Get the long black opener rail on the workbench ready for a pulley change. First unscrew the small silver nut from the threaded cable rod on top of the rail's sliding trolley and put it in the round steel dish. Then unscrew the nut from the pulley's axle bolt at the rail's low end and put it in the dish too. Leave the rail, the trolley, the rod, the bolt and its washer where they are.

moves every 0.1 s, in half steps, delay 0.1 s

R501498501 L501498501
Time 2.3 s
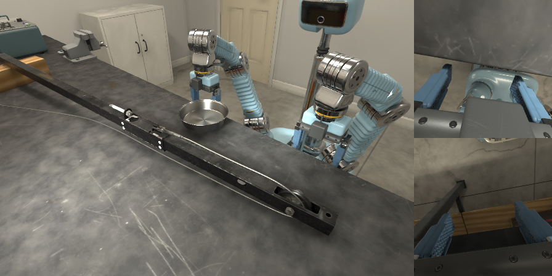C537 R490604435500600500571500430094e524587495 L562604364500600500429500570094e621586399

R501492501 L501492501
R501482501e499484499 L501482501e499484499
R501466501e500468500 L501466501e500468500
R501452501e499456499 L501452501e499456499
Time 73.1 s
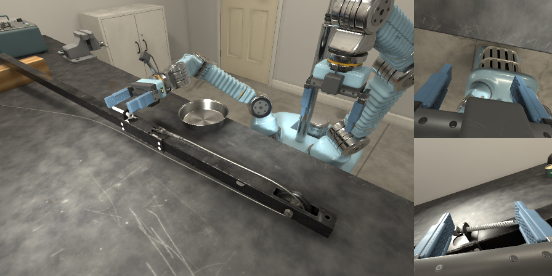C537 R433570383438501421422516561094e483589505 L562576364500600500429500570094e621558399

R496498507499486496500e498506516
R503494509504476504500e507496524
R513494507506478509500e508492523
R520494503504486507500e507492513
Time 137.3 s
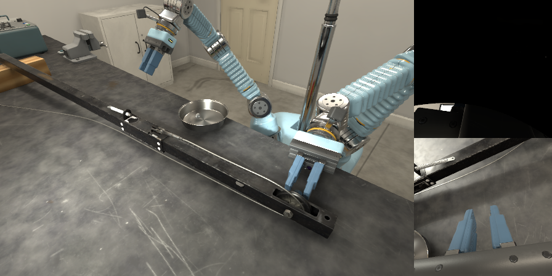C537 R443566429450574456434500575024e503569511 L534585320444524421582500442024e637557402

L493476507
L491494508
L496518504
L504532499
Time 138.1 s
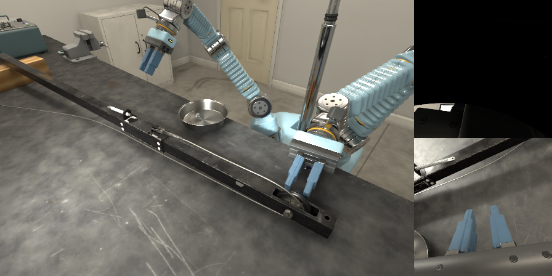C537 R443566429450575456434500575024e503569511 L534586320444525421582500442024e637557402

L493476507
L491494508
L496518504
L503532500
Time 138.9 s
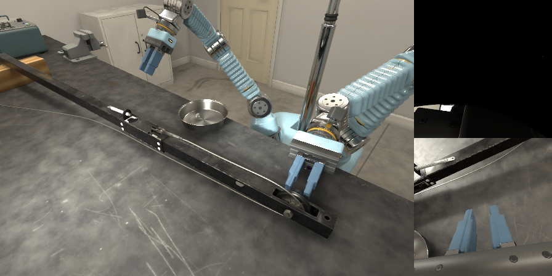C537 R443566429450574456434500575024e503569511 L534585320444524421582500442024e637557402

L494476508
L491494508
L496518504
L503530500
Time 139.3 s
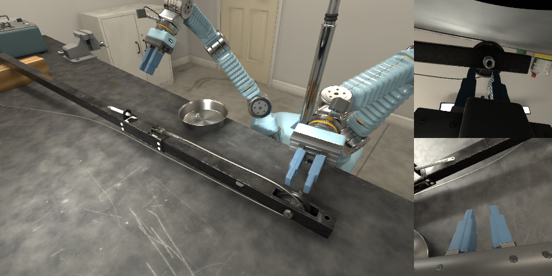C537 R443566429450574456434500575024e503569511 L533582321444525421582500442024e637557402

L510520496
L509504494
L509490494
hold
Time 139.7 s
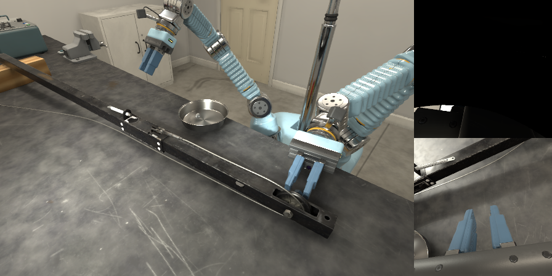C537 R443566429450575456434500575024e503569511 L534586320444525421582500442024e637557402

hold
hold
L500482503500498500500
L499470504
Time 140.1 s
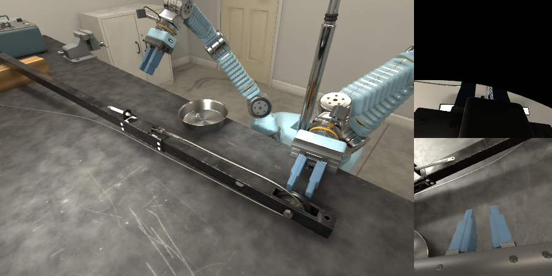C537 R443566429450574456434500575024e503569511 L534585320444525421582500442024e637557402

L494476508
L493494507
L496518504
L503530500
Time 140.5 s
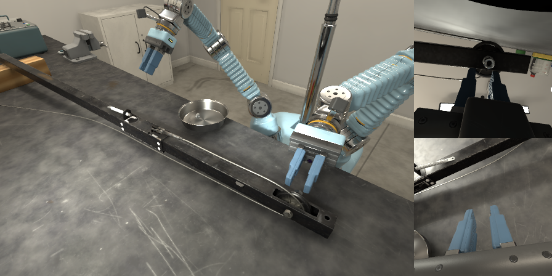C537 R443566429450574456434500575024e503569511 L533582321445525420582500443024e637557402

L510520496
L509500494
L507474496
L501466501
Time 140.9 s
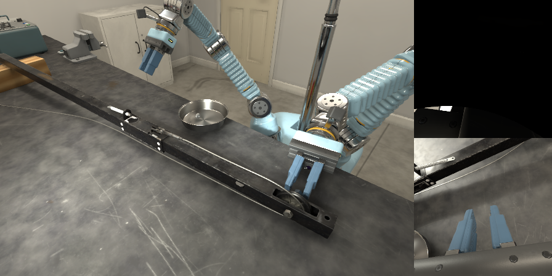C537 R443566429450574456434500575024e503569511 L534585320445525420582500443024e637557402

L494476508
L491494508
L496518504
L503532500
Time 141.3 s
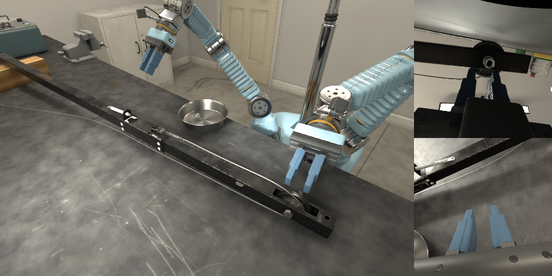C537 R443566429450574456434500575024e503569511 L533582321445525420582500443024e637557402

L510520496
L509500494
L509474497
L504466501
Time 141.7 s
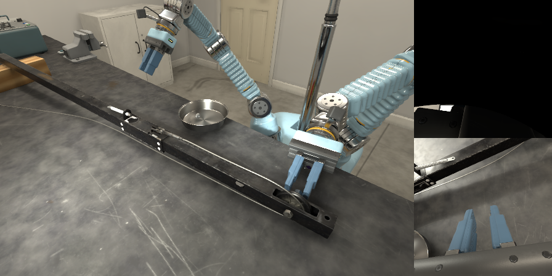C537 R443566429450574456434500575024e503569511 L534586320445525420582500443024e637557402

L494476508
L490494507
L496518504
L503532500
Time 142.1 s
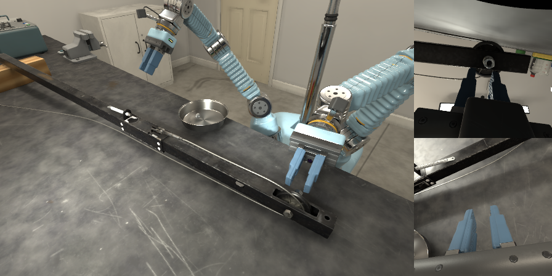C537 R443566429450574456434500575024e503569511 L533582321445525420582500443024e637557402

L510520496
L509500494
L509474497
L503464500
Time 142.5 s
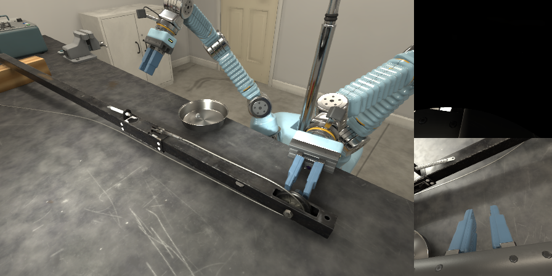C537 R443566429450574456434500575024e503569511 L534585320445525420582500443024e637557402

L494476506
L491494508
L497516506
L503526500
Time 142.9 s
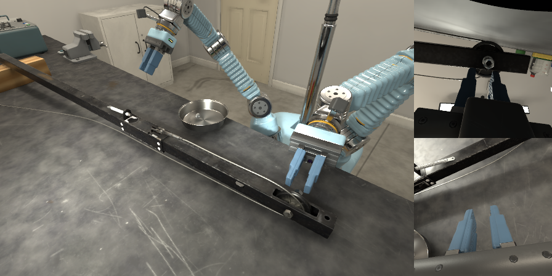C537 R443566429450574456434500575024e503569511 L533583321445525420582500443024e637557402

L509518494
L509506494
L510494496
hold
